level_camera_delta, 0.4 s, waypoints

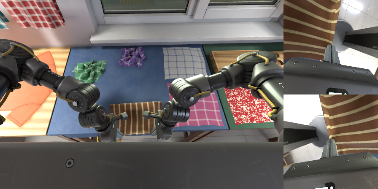R 58 663 149, -31 94 -14, -6 13 99, 2. L -103 662 137, 32 94 -11, 6 -13 -99, 2. Base. Head 0 62. Camera 1474, 0 88 47, 100 0 0

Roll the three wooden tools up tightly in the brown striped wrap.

R500503494500500500516 L499503495500500500515 B500500500 E499500
